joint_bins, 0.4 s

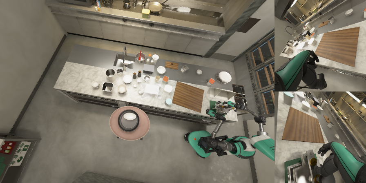R joints 92 27 -76 87 70 -74 33, 557 -5 266, 0 0 -100, 88 47 -1, 42, tips 15 18 124, 24 75 125, 6 75 125, -10 41 66, -21 40 59. L joints 119 76 -94 112 73 -89 56, 465 358 330, 0 1 -100, -92 -39 0, 26, tips 16 -18 106, 17 -76 107, 6 -43 74, -10 -40 66, -21 -39 59. Torso joints 375. Base. Camera 292 1489 1925, 36 -9 -93, -13 -99 5

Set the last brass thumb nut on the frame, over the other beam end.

126 129 127 131 126 129 130 111 128 128 128 128 128 128 128 128 128 128 128 128 128 128 128 128 128 128 128 128 128 128 70 128 128 128 128 128 128 128 128 128 128 128 128 128 128 128 128 128 128 128
